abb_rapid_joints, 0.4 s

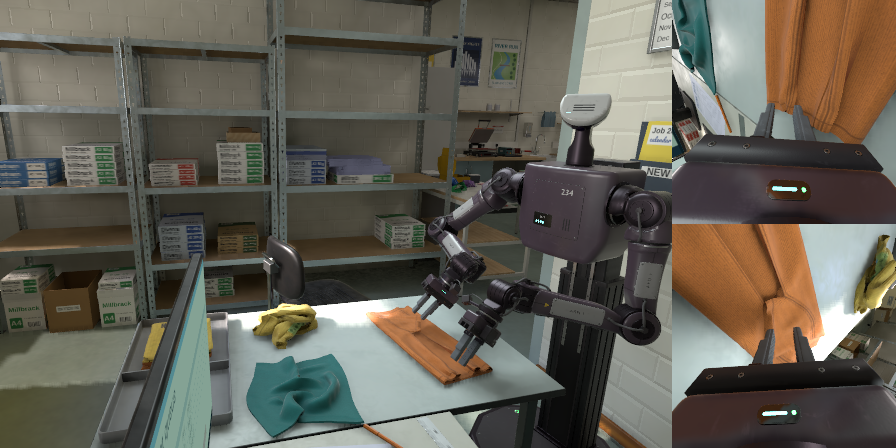R joints 27 45 -75 118 56 -89 137, 456 -197 57, 54 -30 -79, 69 -38 61, 26. L joints 4 8 -40 105 38 -68 88, 523 56 49, 61 -4 -79, -79 6 -62, 26. Torso joints 696. Base. Camera 1289 794 662, -45 -86 -24, -89 46 2
T_ROB_R: MoveAbsJ [26.6,45.0,-75.0,118.2,55.8,-89.5,136.8], vmax, fine, tool0;
T_ROB_R: g_MoveTo 26.2;
T_ROB_L: MoveAbsJ [4.1,7.8,-39.6,105.1,38.2,-67.5,87.9], vmax, fine, tool0;
T_ROB_L: g_MoveTo 26.3;
Set_torso [696.0];
Set_base [0.0,0.0,0.0];

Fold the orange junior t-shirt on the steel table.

T_ROB_R: MoveAbsJ [18.9,41.8,-60.6,123.2,56.6,-97.2,119.9], vmax, fine, tool0;
T_ROB_L: MoveAbsJ [11.5,10.4,-43.7,107.7,44.2,-84.1,86.7], vmax, fine, tool0;
